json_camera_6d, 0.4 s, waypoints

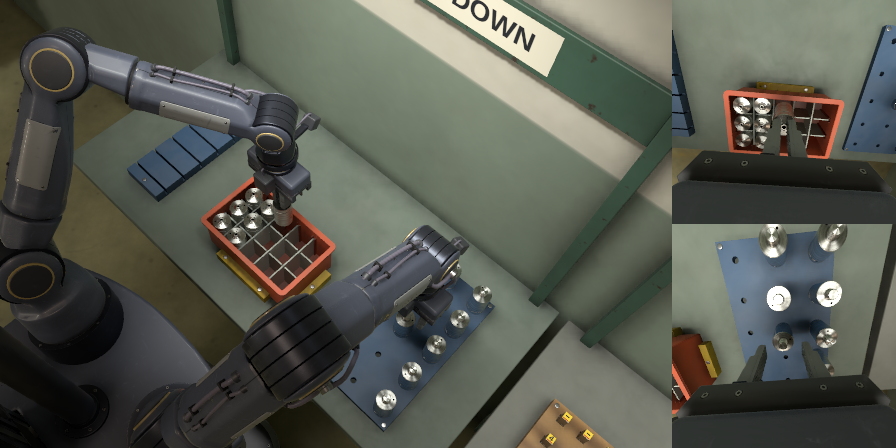R 129 154 1096, -3 49 87, 72 61 -32, 50. L -99 -47 1141, -2 49 87, 72 61 -32, 9. Base. Camera 1138, 3 -49 -87
{"right": {"position": [0.129, 0.154, 1.096], "rotation": [0.691, -0.621, 0.370, 0.722, 0.612, -0.321], "gripper": 0.050}, "left": {"position": [-0.099, -0.047, 1.141], "rotation": [0.692, -0.623, 0.364, 0.721, 0.613, -0.323], "gripper": 0.009}, "base": [0.000, 0.000, 0.000]}

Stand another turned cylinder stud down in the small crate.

{"right": {"position": [0.129, 0.165, 1.118], "rotation": [0.691, -0.622, 0.369, 0.723, 0.612, -0.322], "gripper": 0.050}, "left": {"position": [-0.101, -0.037, 1.157], "rotation": [0.692, -0.618, 0.372, 0.721, 0.613, -0.323], "gripper": 0.000}, "base": [0.000, 0.000, 0.000]}
